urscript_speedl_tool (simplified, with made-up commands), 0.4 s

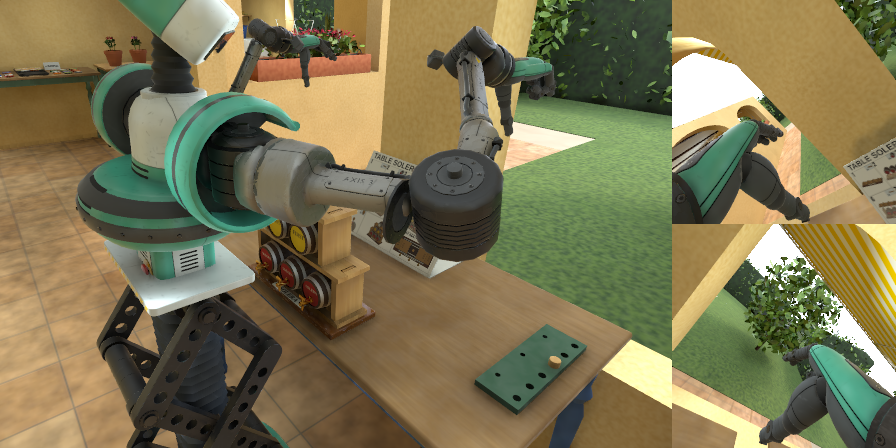R 368 163 839, 50 83 25, 68 -55 49, 96, tips 15 -12 123, 23 104 125, 6 107 126, -10 40 66, -22 39 60. L -44 159 1346, 35 82 45, -62 56 -55, 96, tips 15 14 122, 21 -107 124, 4 -107 125, -12 -108 121, -28 -106 101. Base. Camera 712, 1 44 90, 100 -2 0

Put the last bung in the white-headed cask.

right: speedl(in_tool([0.001, 0.000, -0.001, 0.00, 0.00, 0.00]), a=5)
right: rq_move(0)
right: set_thumb([0.000, 0.000, 0.000])
right: set_index([0.000, 0.000, 0.000])
right: set_middle([0.000, 0.000, 0.000])
right: set_ring([0.000, 0.000, 0.000])
right: set_little([0.000, 0.000, 0.000])
left: speedl(in_tool([0.000, 0.000, 0.000, 0.00, 0.00, 0.00]), a=5)
left: rq_move(0)
left: set_thumb([0.000, 0.000, 0.000])
left: set_index([0.000, 0.000, 0.000])
left: set_middle([0.000, 0.000, 0.000])
left: set_ring([0.000, 0.000, 0.000])
left: set_little([0.000, 0.000, 0.000])
set_base([0.000, 0.000, 0.000])
